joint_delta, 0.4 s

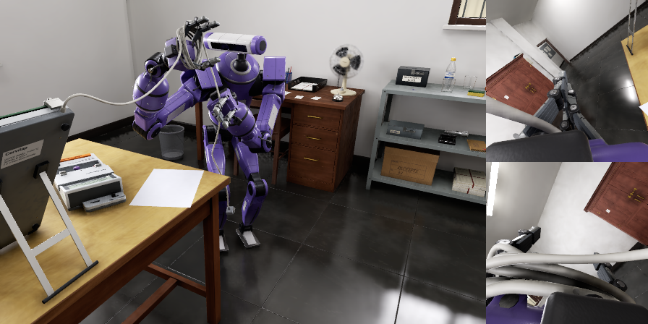R joints 74 63 18 102 100 -38 55, 700 -246 1285, 66 66 36, 45 5 -89, 107. L joints 86 -8 -22 99 -30 -64 -3, 723 -231 1046, 96 -28 -2, -25 -81 -53, 0. Torso joints 253. Camera 1815 -474 1376, -88 26 -40, 28 96 1

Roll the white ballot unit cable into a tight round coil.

R501502499500500499503501
